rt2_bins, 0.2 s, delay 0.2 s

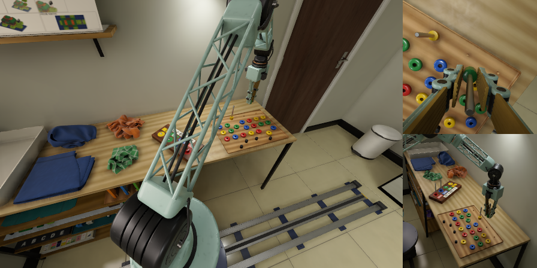R -674 -657 165, -2 -1 -100, -92 -39 2, 27. Base. Head -108 44. Camera -45 132 727, -22 -69 -69, -95 31 0

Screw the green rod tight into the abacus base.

0 169 134 130 128 130 168 255 128 128 128 128 128
